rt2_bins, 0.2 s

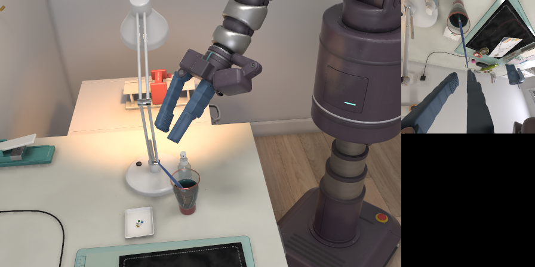R 695 -131 268, 75 -7 -66, 4 100 -6, 27. Camera 1233 450 863, -59 -54 -60, -66 75 -4

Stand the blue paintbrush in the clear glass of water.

0 115 128 151 128 128 128 196
